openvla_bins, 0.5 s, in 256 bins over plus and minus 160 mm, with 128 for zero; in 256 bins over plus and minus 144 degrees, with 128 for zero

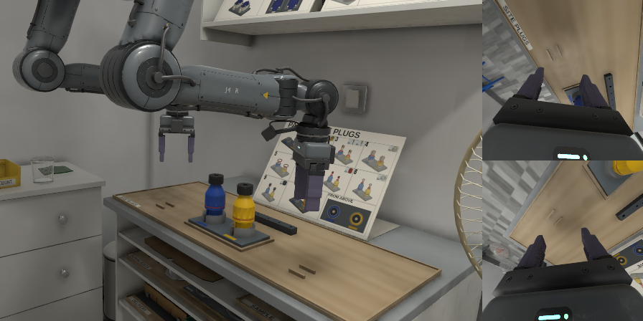R 135 79 841, -6 98 20, -13 -21 97, 70. L -188 -9 1185, -5 98 19, 99 2 16, 70. Base. Camera 398, 6 -98 -20

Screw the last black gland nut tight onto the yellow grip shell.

done
